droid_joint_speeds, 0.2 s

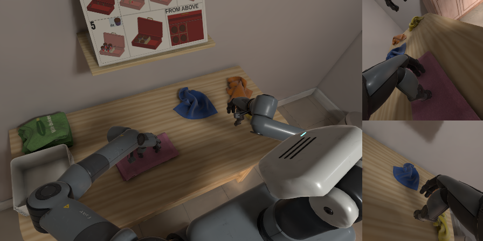R joints -11 70 -12 137 27 -72 66, 461 -320 962, -1 1 -100, 96 -27 -1, 49, tips 16 14 123, 27 80 125, 6 80 124, -16 80 121. L joints 59 45 -82 90 98 -36 -44, 534 38 802, 1 -1 -100, -7 100 -1, 53, tips 16 -12 124, 27 -82 125, 6 -82 125, -16 -82 121. Torso joints 708. Base. Camera 66 227 1757, 48 -34 -81, -46 -88 10

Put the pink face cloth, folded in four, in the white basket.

[0.01, 0.00, 0.00, 0.00, 0.00, 0.00, 0.00, 0.48, 0.000, 0.000, 0.000, 0.000, 0.000, 0.000, 0.000, 0.000, 0.000, 0.000, 0.000, 0.000, -0.03, -0.04, 0.01, -0.06, 0.01, 0.00, -0.05, 0.44, 0.000, 0.000, 0.000, 0.000, 0.000, 0.000, 0.000, 0.000, 0.000, 0.000, 0.000, 0.000, 0.000, 0.000, 0.000, 0.00]
